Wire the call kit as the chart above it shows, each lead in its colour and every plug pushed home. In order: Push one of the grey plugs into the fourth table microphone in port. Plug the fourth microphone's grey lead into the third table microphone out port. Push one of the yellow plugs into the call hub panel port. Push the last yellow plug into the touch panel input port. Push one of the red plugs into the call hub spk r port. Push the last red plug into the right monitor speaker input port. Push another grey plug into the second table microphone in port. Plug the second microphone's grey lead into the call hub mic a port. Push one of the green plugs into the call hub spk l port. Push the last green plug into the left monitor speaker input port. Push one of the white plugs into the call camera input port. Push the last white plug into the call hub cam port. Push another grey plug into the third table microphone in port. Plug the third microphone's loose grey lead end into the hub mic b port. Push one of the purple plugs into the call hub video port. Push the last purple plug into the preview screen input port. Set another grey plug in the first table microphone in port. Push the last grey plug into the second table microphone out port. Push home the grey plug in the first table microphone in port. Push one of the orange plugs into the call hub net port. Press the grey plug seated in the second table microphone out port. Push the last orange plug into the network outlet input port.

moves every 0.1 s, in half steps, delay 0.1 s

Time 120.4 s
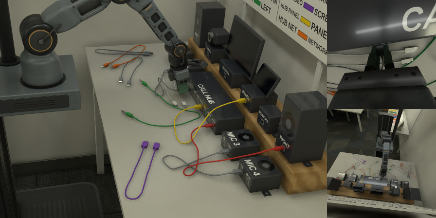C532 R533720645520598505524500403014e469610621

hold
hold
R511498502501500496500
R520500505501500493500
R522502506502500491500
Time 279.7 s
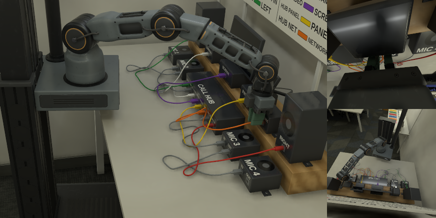C532 R588698555494600499524501403014e514626579

R520500505500500494500
R519500503
R511502502502500489500
R503502500503500484511
R500502500
R500500500
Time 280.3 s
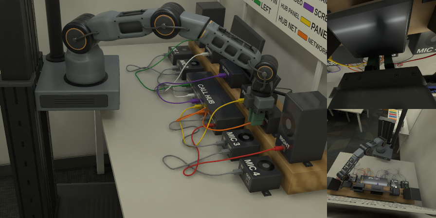C532 R588699555500600500524500403014e512620579

hold
hold
R500500497
R497496494
R486480495
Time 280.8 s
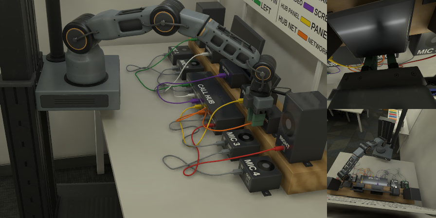C532 R588699555501600500524500403025e512620579

R468460493500500497540
R436446493501500493540
R408440495502500489540
R391442501505500483540
R393450508506500478535
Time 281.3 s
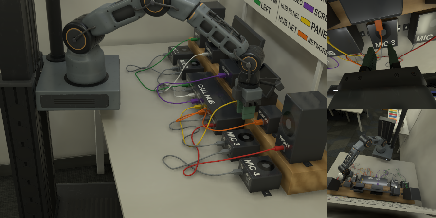C532 R573687553507600501524500403040e497595580

R413462507506500481500
R438474506504500487500
R469488502503500494500
hold
hold
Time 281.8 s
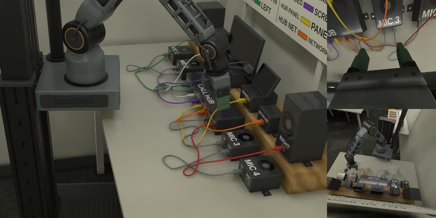C532 R556680555520598505524500403070e484582582

hold
hold
hold
hold
hold
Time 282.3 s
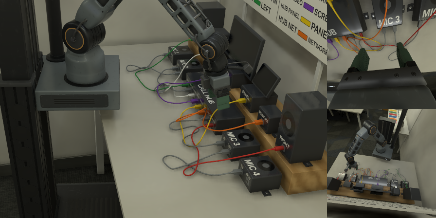C532 R556680555520598505524500403070e484582582

hold
hold
hold
hold
hold
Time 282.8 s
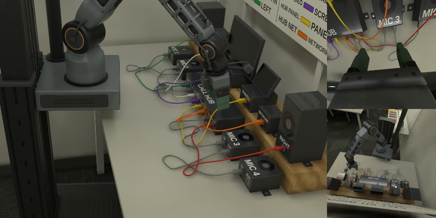C532 R556680555520598505524500403070e484582582

done
